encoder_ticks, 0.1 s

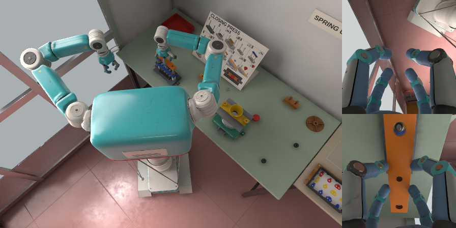R joints 78 38 -65 95 83 -94 -15, 471 -113 160, 2 0 -100, 8 100 0, 44, tips 0 -28 123, 29 0 122, 0 29 122, -28 0 123. L joints 95 61 -67 122 -72 93 -28, 361 174 285, 0 0 -100, -34 -94 0, 32, tips 0 23 123, 23 0 123, 0 -22 123, -23 0 123. Torso joints 415. Base. Camera -363 -153 1258, 40 3 -92, -7 -100 -6
2935,2479,1313,3126,2988,973,1882,44,0,-28,123,29,0,122,0,29,122,-28,0,123,3131,2743,1287,3432,1232,3108,1734,32,0,23,123,23,0,123,0,-22,123,-23,0,123,415,0,0,2048

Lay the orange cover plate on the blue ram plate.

2933,2470,1299,3124,2971,973,1887,29,0,-21,121,16,0,117,3,17,119,-18,1,120,3131,2743,1287,3432,1232,3108,1734,31,0,23,124,23,0,123,0,-22,123,-22,0,123,415,0,0,2048
